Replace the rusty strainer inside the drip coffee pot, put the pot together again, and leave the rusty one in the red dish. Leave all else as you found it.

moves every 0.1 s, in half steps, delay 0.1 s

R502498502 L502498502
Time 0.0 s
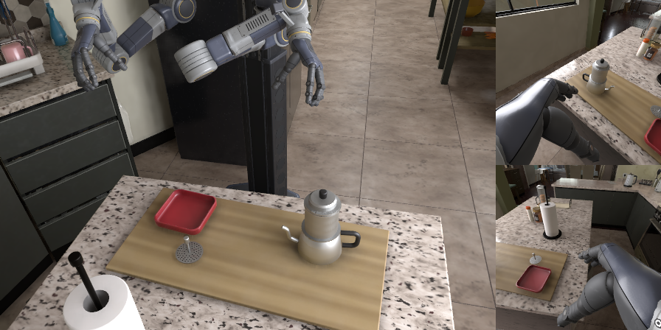C538 R403618498550581470459492409096t515488623i521606624m504606625r487607622l472604602e377642584 L521634490456579457430500572096t515512623i521394624m504394625r487393622l472396602e458621517

R502494502 L502494502
R502480502e500482500 L502480502e497484503
R502462502e500464500 L502462502e497468503
R501452504e500456500 L501452504e497460503
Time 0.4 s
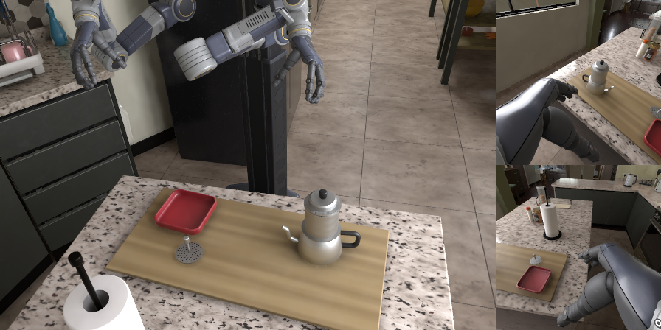C538 R403615498550581470459492409096t515488623i521606624m504606625r487607622l472604602e377640583 L521631489456579457430500572096t515512623i521394624m504394625r487393622l472396602e458619517

R501454504e500456498 L501454504e497460503
R502458502e500460500 L502460502e497464503
R502472502e502470502 L502472502e495474505
hold
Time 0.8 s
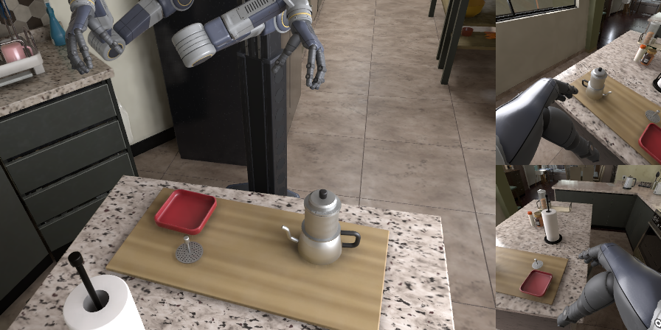C538 R403605498550581470459492409096t515488623i521606624m504606625r487607622l472604602e377629584 L521621490456579457430500572096t515512623i521394624m504394625r487393622l472396602e458608517

R500498502
R500500502
hold
hold
hold
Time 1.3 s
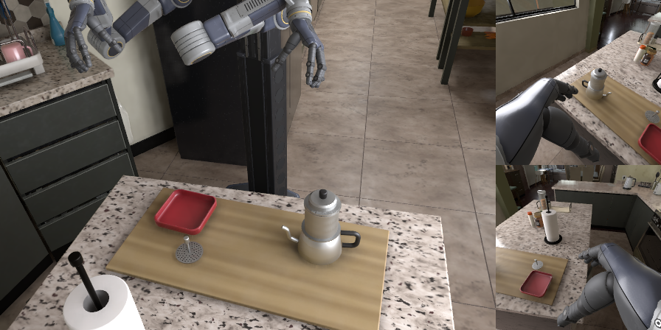C538 R403605498550581470459492409096t515488623i521606624m504606625r487607622l472604602e377629584 L521621490456579457430500572096t515512623i521394624m504394625r487393622l472396602e458608517

L502498502i499500500m500510500r500504501
Li497500500m500534493r500524499l501512505
Li495500500m501555471r501558481l504543504
Li495500500m502549457r502559455l507563480
Lm502526462r503537450l506549456
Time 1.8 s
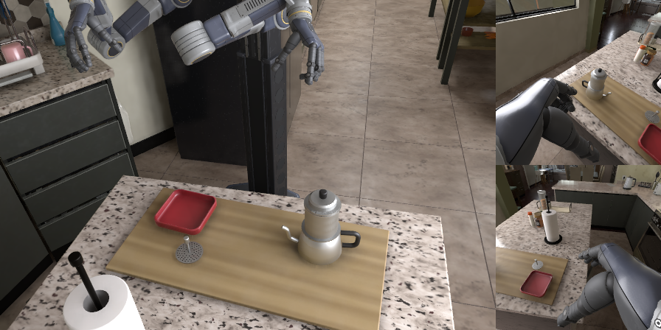C538 R403605498550581470459492409096t515488623i521606624m504606625r487607622l472604602e377629584 L521621490456579457430500572075t515512623i517395624m505449598r488450602l476440605e458608517

Lm501507480r502511468l502522458
Lm500502493r501501489l500502477
Lm500500495l500499494
Lm500500496r500499496l501499496
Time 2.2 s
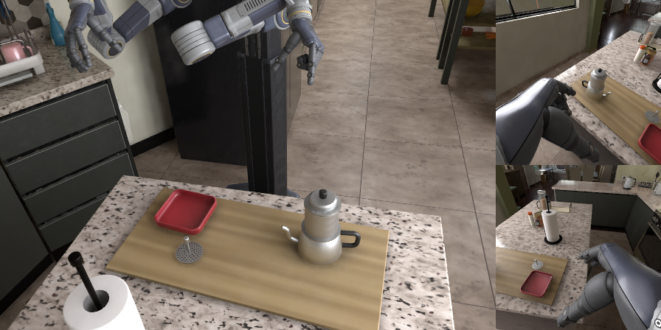C538 R403605498550581470459492409096t515488623i521606624m504606625r487607622l472604602e377629584 L521621490456579457430500572072t515512623i515395624m506457577r490460570l478462562e458608517

Rm500497500
Ri498500500m500480498r500487501l500497502
Ri496500500m501453483r500460494l502476507
Ri495500500m502444459r502439468l506444494
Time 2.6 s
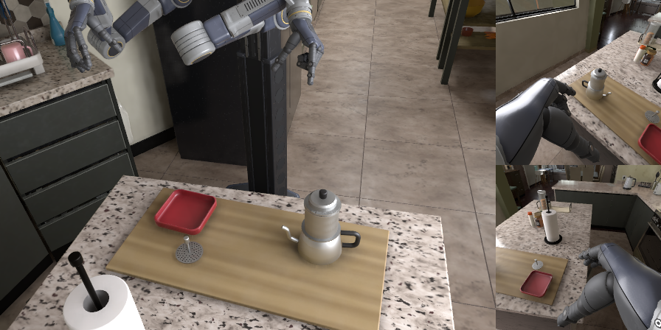C538 R403605498550581470459492409090t515488623i519606624m504582622r487589622l472597606e377629584 L521621490456579457430500572072t515512623i515395624m506456575r490460567l479461560e458608517

Rm502461454r503450451l507439465
Ri498500500m501485468r502476457l504463454
Rr501495478l501491465
Rm500500496l500500488
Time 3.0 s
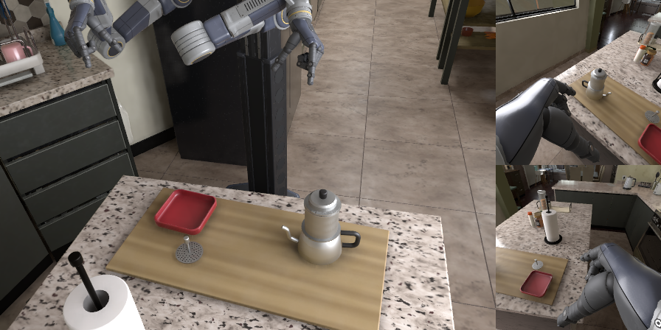C538 R403605498550581470459492409071t515488623i516605624m506544576r490540572l478538565e377629584 L521621490456579457430500572072t515512623i515395624m506456575r490460567l479461560e458608517

Rr500500495l501501495
Rr500501496
Rr500500498
Rr500500499
Rr500500499
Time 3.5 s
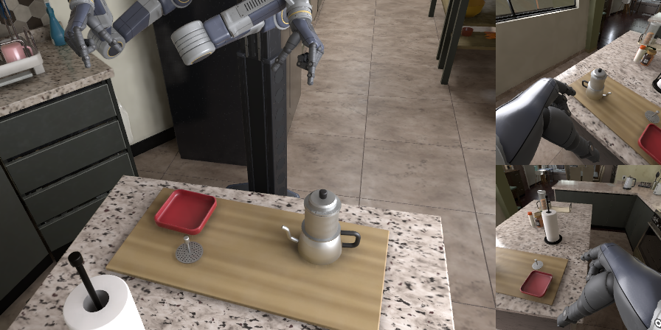C538 R403605498550581470459492409072t515488623i515605624m506544574r490540567l479539560e377629584 L521621490456579457430500572072t515512623i515395624m506456575r490460567l479461560e458608517

B502504507
B506511519
B511519534
B515527547
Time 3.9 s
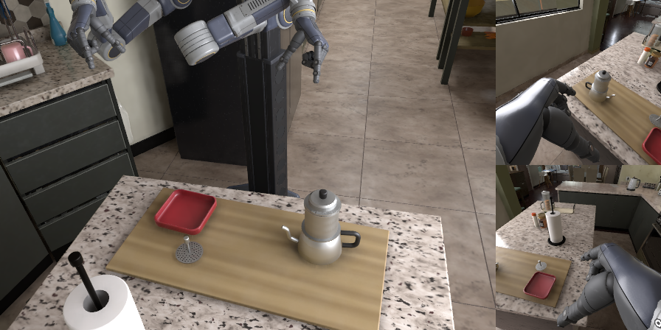C538 R411605491552581473464492407072t515488623i515605624m506544574r490540566l479539560e381629573 L529620489458579454426500568072t515512623i515395624m506456575r490460567l479461560e466608511

B519534557
B521539565
B521541570
B521542572
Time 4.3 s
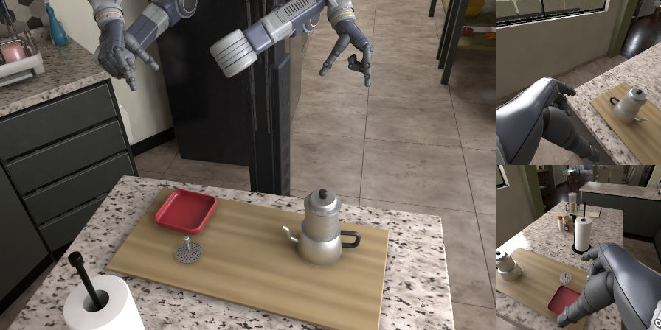C538 R440606464555581482480492402072t515488623i515606624m506544574r490540566l479539560e393628547 L557621481466579449416500555072t515512623i515395624m506456575r490460567l479461560e486608497

B521541571
B520538567
B518534559
B515528548
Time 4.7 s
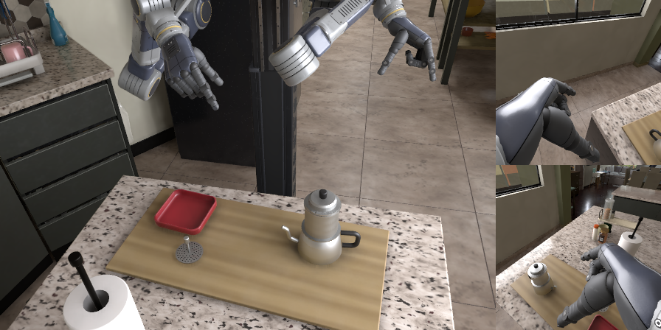C538 R487605439558582495503492400072t515488623i515606624m506544574r490540566l479539560e425628504 L596621482479579442406499534072t515512623i515395624m506456575r490460567l479461560e528608480

B511521536
B507512523
hold
hold
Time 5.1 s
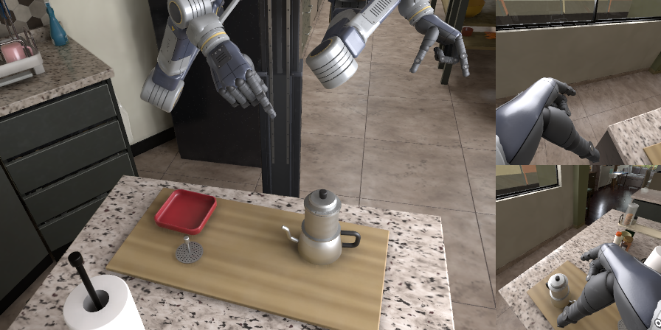C538 R504605433558582500510492401072t515488623i515606624m506544574r490540566l479539560e436629494 L609621485483579441404499527072t515512623i515395624m506456575r490460567l479461560e541608477

hold
hold
hold
hold
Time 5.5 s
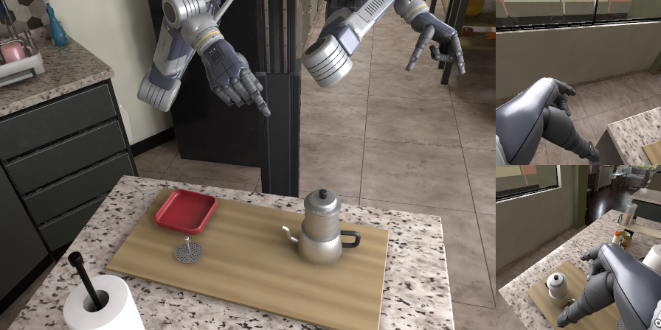C538 R501605433558581499510492401072t515488623i515606624m506544574r490540566l479539560e436629494 L607621485483579441404500527072t515512623i515395624m506456575r490460567l479461560e540608477

hold
hold
hold
hold
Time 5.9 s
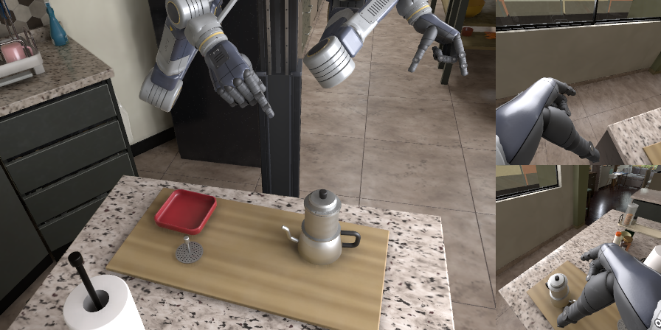C538 R502605433558582500510492401072t515488623i515606624m506544574r490540566l479539560e436628494 L608621485483579441404500527072t515512623i515395624m506456575r490460567l479461560e540608477

hold
hold
hold
E488501
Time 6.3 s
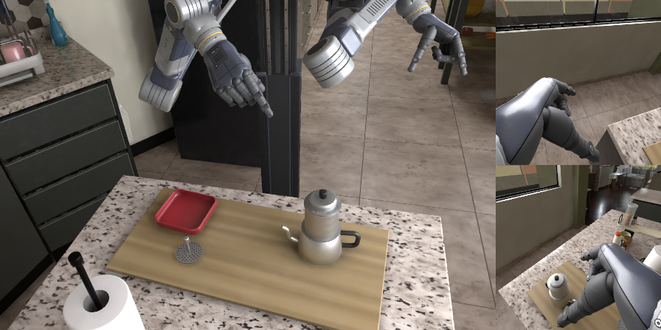C538 R502605433558581500510492401072t515488623i515606624m506544574r490540566l479539560e436628494 L608621485483579441404500527072t515512623i515395624m506456575r490460567l479461560e540608477

E464504
E432507
E400510
E375512
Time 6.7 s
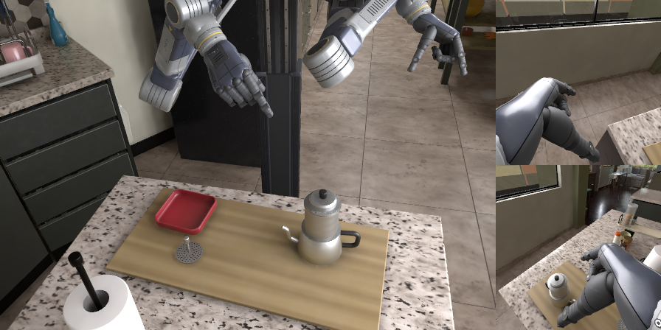C538 R502605433558581500510492401072t515488623i515606624m506544574r490540566l479539560e436629494 L608621485483579441404500527072t515512623i515395624m506456575r490460567l479461560e540608477

E359514
E354514
E362514
E381512
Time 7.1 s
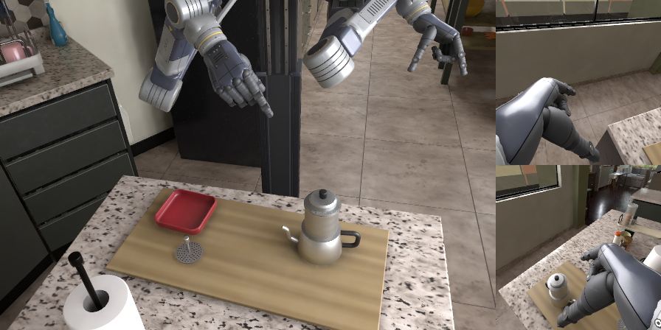C538 R502605433558581500510492401072t515488623i515606624m506544574r490540566l479539560e436629494 L608621485483579441404500527072t515512623i515395624m506456575r490460567l479461560e540608477

E410509
E445505
hold
hold
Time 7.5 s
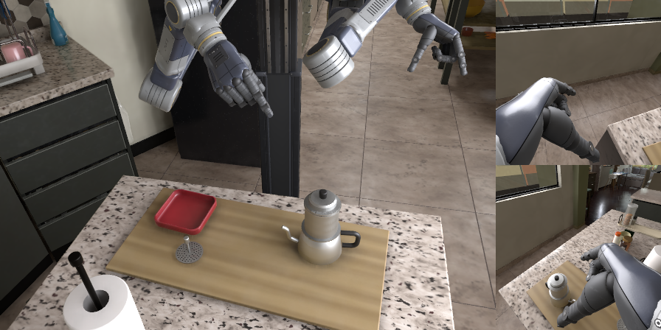C538 R502605433558581500510492401072t515488623i515606624m506544574r490540566l479539560e436629494 L608621485483579441404500527072t515512623i515395624m506456575r490460567l479461560e540608477

hold
hold
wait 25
R499502503496498502500t500508501i500492501 L490502493500502500500t500492502i500514502e468500512
R498506501490496502500t500512501i500489501 L479504483498504501500t500488502i500517502e434492524
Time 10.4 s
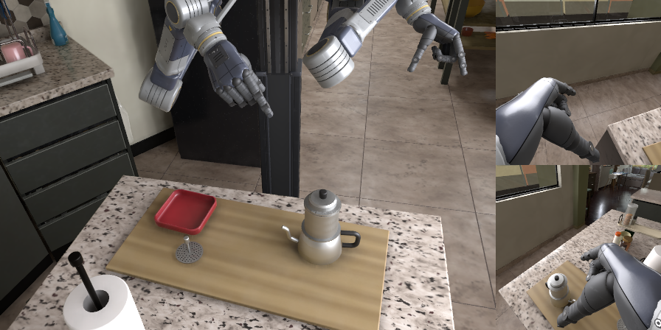C538 R502605433558582499510492401071t515488623i515605624m506544574r490540566l479539560e436629494 L608621485483579441404500527071t515512623i515395624m506456575r490460567l479461560e538608478

R495512498485492505500t500512501i500487501 L460508470498508501500t500488501i500515501e406492545
R494516496481490506500t500513500i500487500 L445512457498512501500t500489500i500511500e397516558
R493520494475488507500t500513500i500486500 L433516445496514502500t500491500i500511500e398548571
R493524494471484509500t500513500i500487500 L428518438496514502500t500490500i500511500e408564582
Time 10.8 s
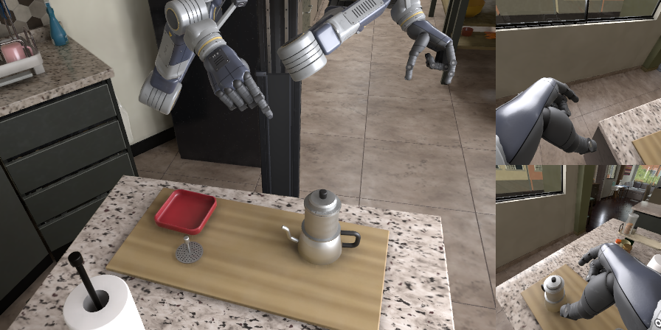C538 R501609432555583493517480403046t515504624i516587625m506544574r490540566l479539560e434634497 L598623476478578441406499534046t515497625i515415626m506456575r490460567l479461560e517610489

R495526494471484509500t500512500i500487500 L426520435496516502500t500490500i500511500e421562587
R495526494471484509500t500511500i500488500 L426520435495516502500t500491500i500505500e440564585
R495526494469486510500t500509500i500488500 L426518435495516502500t500491500i500505500e458568576
R495526494469486510500t500509500i500496500 L427518436496516502500t500491500
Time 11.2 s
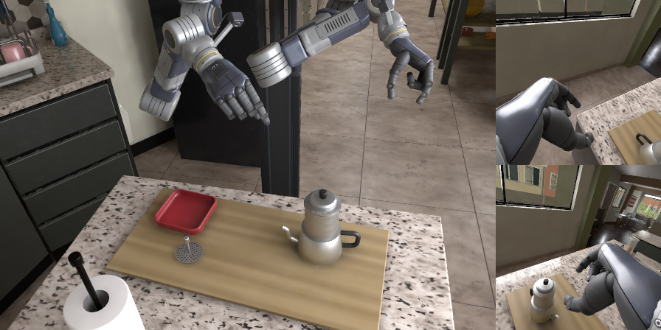C538 R499615429550584480530461413023t515519624i516571625m506544574r490540566l479539560e432642502 L581628461470576442411499545029t515485625i515426626m506456575r490460567l479461560e504625507

R495526494472484511500t500508500i500496500 L427520436496516502500t500497499i500508499m500500499r500500499
R494526492472484511500t501508498i501490498m500500499r500500499l500500499 L426520435495516502500t501484496i502520495m500500497r500500497l500500498
R494526492471484509500t500502500i500497500m501500500l500500499 L426520435495516502500t500496499i500504499m501500500r500500499l500499500
R495526494471486509500t501510498i501491498m500500499 L428518434496516502500t499500501i499493501m500500501l500500501
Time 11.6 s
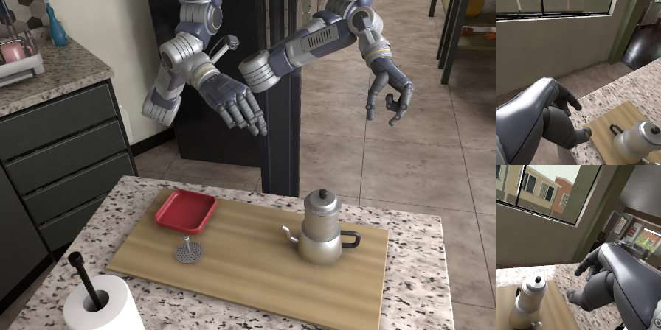C538 R498620427547582467543446428009t516529624i516562625m506544574r490540566l479539559e431649507 L564632446462574444417499556010t516473623i516440623m506456573r490460565l479461559e500633519

R495524494473486508500t502522493i503481493m500500497r500500497l500501498 L428518434496514502500l500500501e496508524
R498520495476488506500t499498501i499503501m500500501r500500501l500500501 L429518436495514502500t500503501
R498514496483492506500r500500501 L434518442496514502500t500501500
R500508500489494505500m500500502 L443514451496512502500
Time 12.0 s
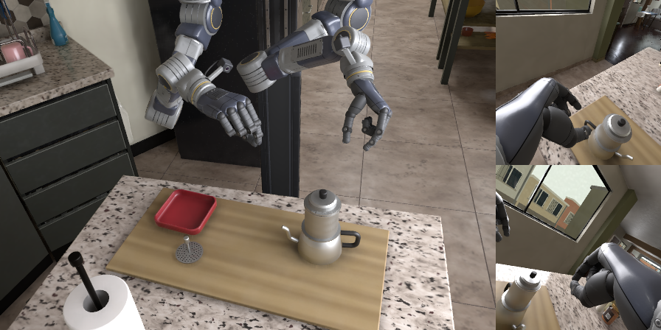C538 R496625424546578458552437442000t516540621i518553622m506544572r490540564l479540558e432653511 L549636433455572446423500564019t515477625i515429625m506456574r490460566l479461560e499634523

R501504502 L459510464496510502500
L475506478
L491502491498502501500
hold
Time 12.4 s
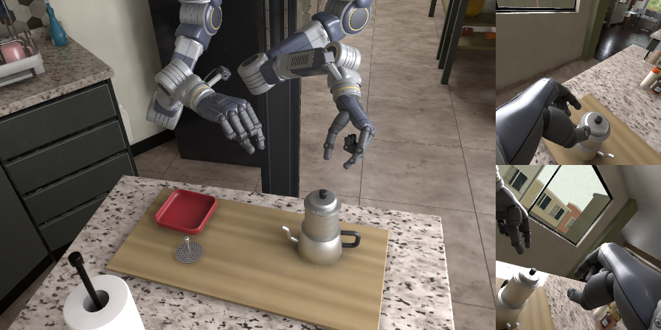C538 R496626424546577455555436447010t515528625i515564626m506544574r490540566l479539560e432655512 L539639424451570449428500569019t515477624i515429625m506456574r490460566l479461560e500636524

hold
R501498502
R501498502
hold
R503498503 L502498504
R504496505 L504498505
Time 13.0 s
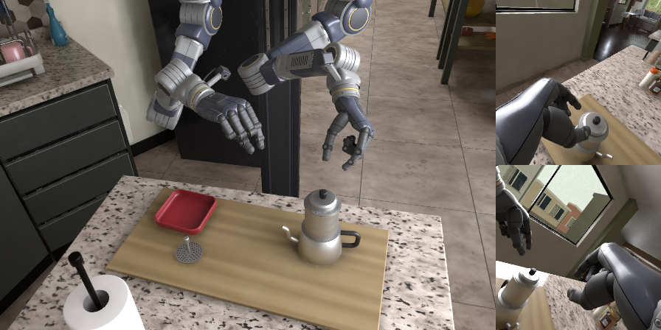C538 R496626424546577455555436446011t515528625i515564626m506544574r490540566l479539560e432655512 L539639424451570449428500570019t515477624i515429625m506456574r490460566l479461560e500636524

hold
hold
hold
L501498502e510512493
Le530546489
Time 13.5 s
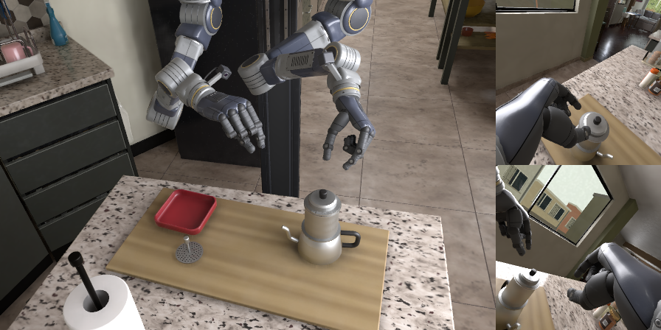C538 R496626424546577455555436446011t515528625i515564626m506544574r490540566l479539560e432654512 L539639424451570449428500570019t515477624i515429625m506456574r490460566l479461560e500637523

Le548570485
Le558572482
Le562566483
Le564558482
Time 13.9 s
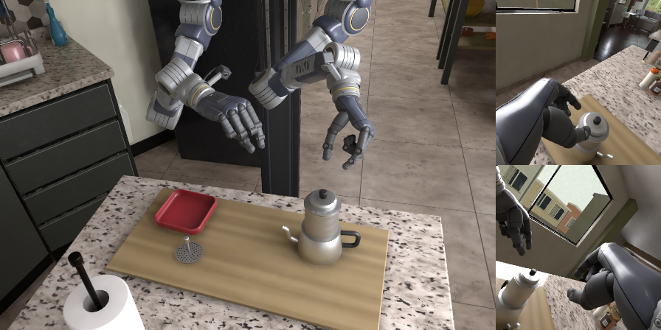C538 R496626424546577455555436446011t515528625i515564626m506544574r490540566l479539560e432654512 L539639424451570449428501569019t515477624i515429625m506456574r490460566l479461560e512652520

R502500504 Le564550482
Le564544482
Le565538484
Le565532484
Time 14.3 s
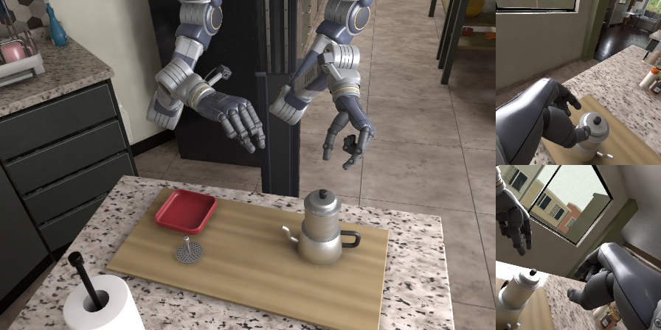C538 R496626424546577455555436446011t515528625i515564626m506544574r490540566l479539560e432655512 L539639424451570449428500569019t515477624i515429625m506456574r490460566l479461560e526663517

Le562526483
Le561522483
Le559516484
Le559512484
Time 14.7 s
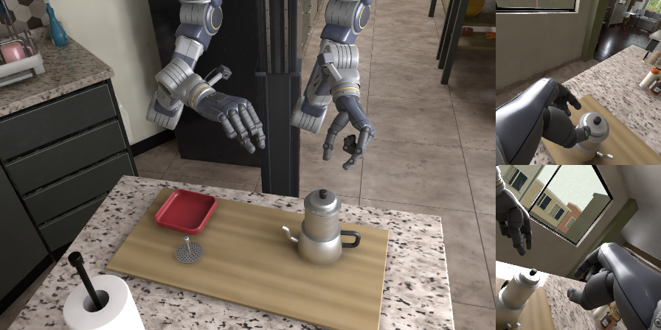C538 R496626424546577455555436446011t515528625i515564626m506544574r490540566l479539560e432655512 L539639424451570449428500569019t515477624i515429625m506456574r490460566l479461560e540668514

Le557510485
Le555506486
Le555504486
Le541502488
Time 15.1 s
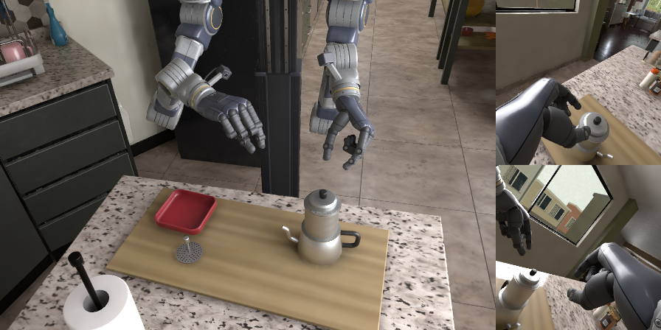C538 R496626424546577455555436446011t515528625i515564626m506544574r490540566l479539560e432655512 L539639424451570449428500569019t515477624i515429625m506456574r490460566l479461560e552670511

hold
hold
hold
L493508494
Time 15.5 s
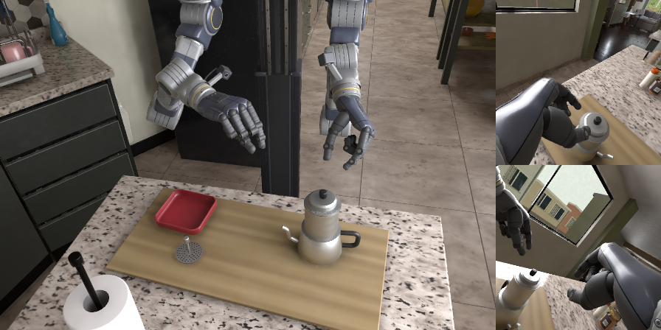C538 R496626424546577455555436446011t515528625i515564626m506544574r490540566l479539560e432655512 L539639424450570449428500570019t515477624i515429625m506456574r490460566l479461560e554670510

L488518483
L484528474
L480534472
L476536471
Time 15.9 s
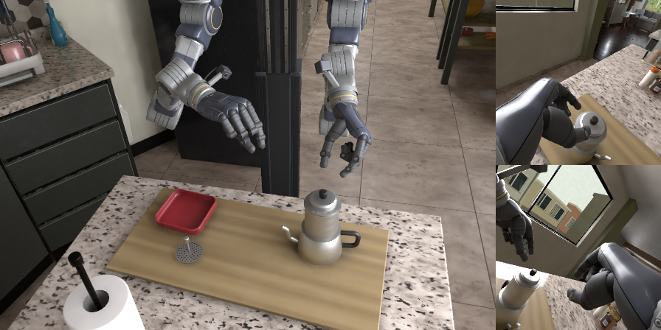C538 R496626424546577455555436446011t515528625i515564626m506544574r490540566l479539560e432655512 L536643420450570449428500570019t515477624i515429625m506456574r490460566l479461560e554671512

L477532473500500500500
L480526480
L485518487
L493510494
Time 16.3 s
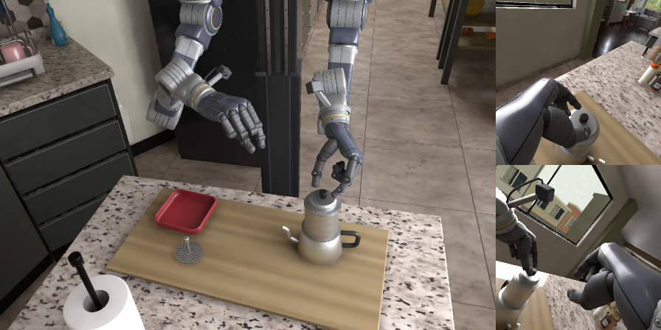C538 R496626424546577455555436446011t515528625i515564626m506544574r490540566l479539560e432655512 L532650415450570449428500570019t515477624i515429625m506456574r490460566l479461560e553671513

hold
hold
Lt500495500i500504500
Lt500494500i500505500
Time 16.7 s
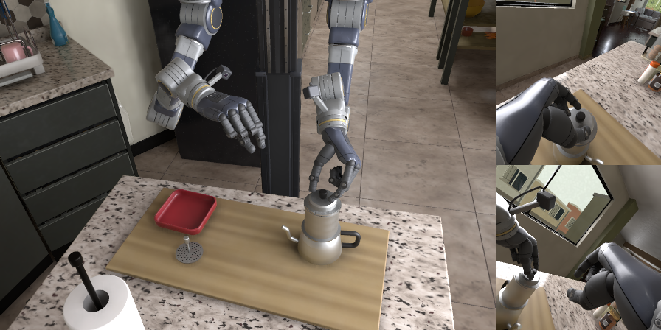C538 R496626424546577455555436446011t515528625i515564626m506544574r490540566l479539560e432655512 L531651414450570449428500570018t515476624i515430625m506456574r490460566l479461560e553671513

Li500505500
Lt500495500i500505500
Lt500496500i500505500
Lt500496500i500505500
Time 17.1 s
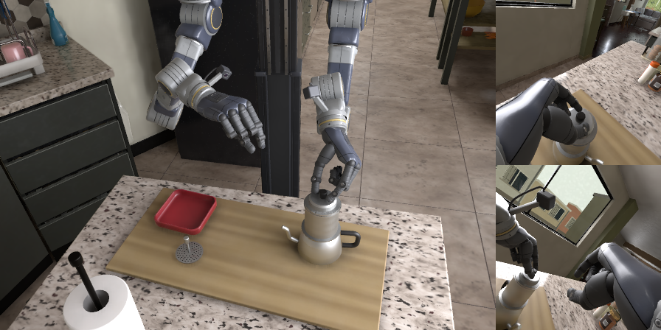C538 R496626424546577455555436446011t515528625i515564626m506544574r490540566l479539560e432655512 L531651414450570449428500570008t515469624i515436626m506456574r490460566l479461560e553671513

Lt500496500i501506500
Lt500496500i501506500
Lt500499500i500502500
Lt500495498i500505498
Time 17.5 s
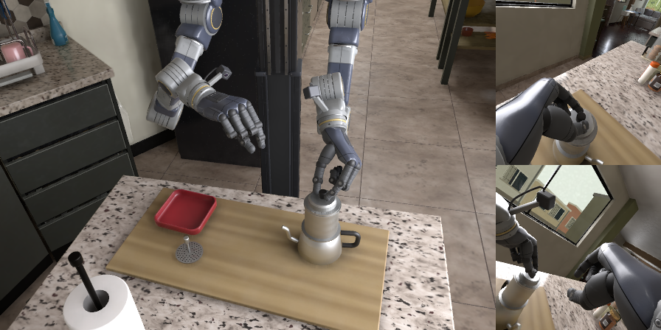C538 R496626424546577455555436446011t515528625i515564626m506544574r490540566l479539560e432655512 L531651414450570449428500570004t515468625i516439626m506456574r490460566l479461560e553671513

Lt500490497i501509497m500500497r500500498l500500498
Lt501488496i502512496r500500497l501500497
L501496502m500500497
L501484502t502488496i502512496m500500497r500500497l501499497
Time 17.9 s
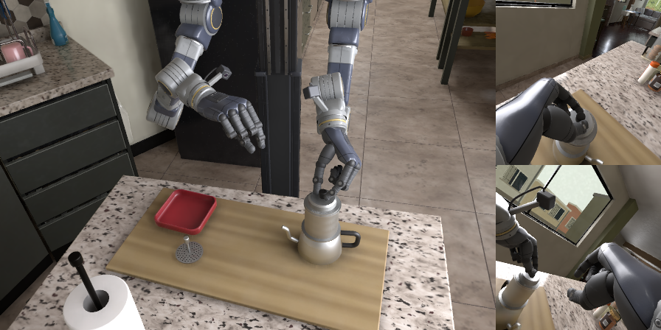C538 R496626424546577455555436446011t515528625i515564626m506544574r490540566l479539560e432655512 L531651414450570449428500570003t515466624i516440626m506456571r490460563l479461557e553671513

L500468504m500500497r500500497
L487450515m500500497l500500498
L469442527500502500500m500500497r500500497l500500498
L444462545
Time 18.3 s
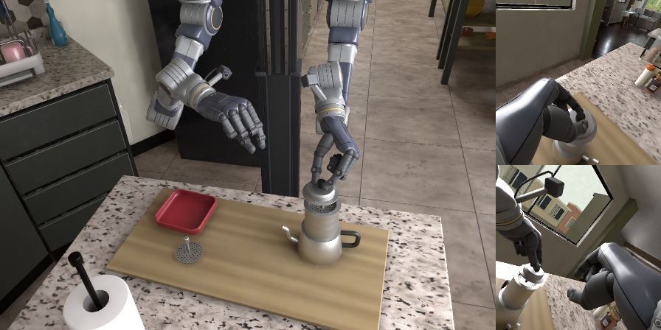C538 R496626424546577455555436446011t515528625i515564626m506544574r490540566l479539560e432655512 L528642416450570449429500570003t515466624i516440626m506456568r491460560l479460554e550668508

L425492558500502500500m500500497r499499497l500499498
L423528562500504500500
L433556555m500500497l500499498
L451580542
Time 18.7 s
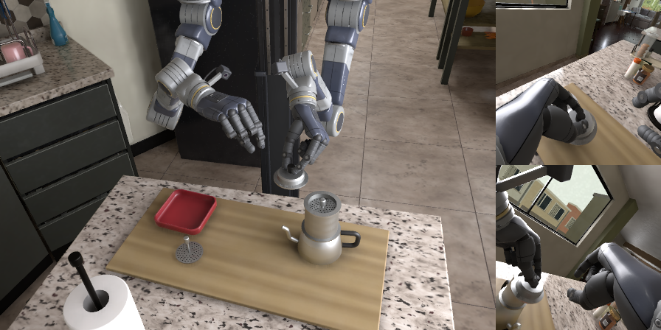C538 R496626424546577455555436446011t515528625i515564626m506544574r490540566l479539560e432655512 L512647428449570450430500571003t515466624i516440626m506456565r490459557l478459552e547671516

L466594531500502500500m500499498r500499499l500499499
L473600523
L479598521501502502500
L483592516r500498499
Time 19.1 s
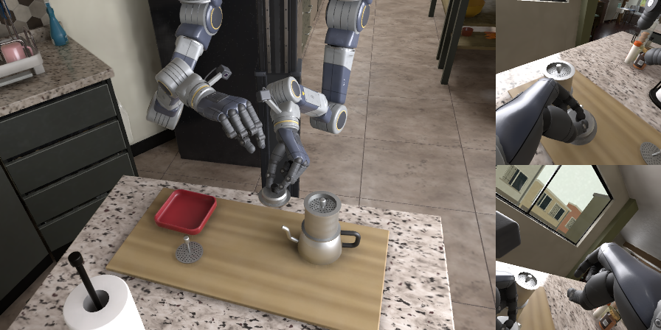C538 R496626424546577455555436446011t515528625i515564626m506544574r490540566l479539560e432655512 L505668434449570451431500572003t515466624i516440626m506455563r490458556l478458551e553678529

L490582511
L496562506
L500540504
L501518502
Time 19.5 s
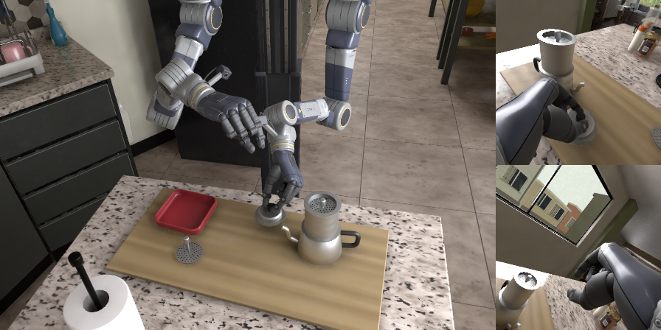C538 R496626424546577455555436446011t515528625i515564626m506544574r490540566l479539560e432655512 L503682435448570451431500572003t515466624i516440626m506455563r490457556l478458551e557680536

hold
hold
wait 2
L501504502
L501512502
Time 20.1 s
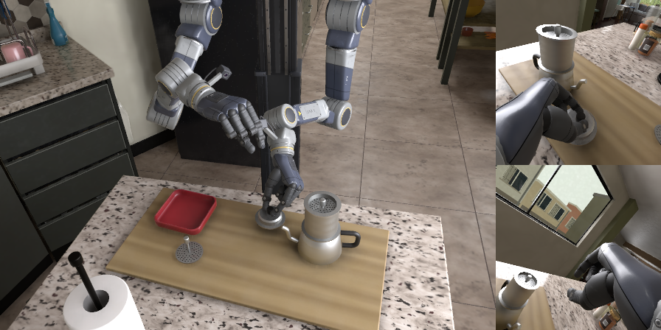C538 R496626424546577455555436446011t515528625i515564626m506544574r490540566l479539560e432655512 L503683435448570451431500572003t515466624i516440626m506455563r490457556l478458551e557680536

L502516504
L502514504t501492498i501509497
L501508502t500497499i500503499
Lt500501500i500499500
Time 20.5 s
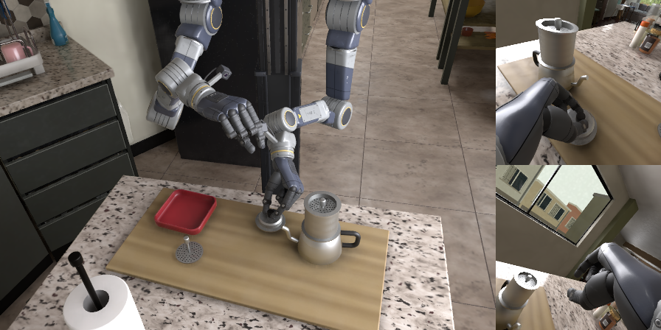C538 R496626424546577455555436446011t515528625i515564626m506544574r490540566l479539560e432655512 L503686435448570451431500572003t515466624i516440626m506455563r490457556l478458551e558680537

Lt500502500i500498500
Lt500503500i500497500
Lt500504500i499496500
Lt500509500i500492500m500502503r500502504l501502502
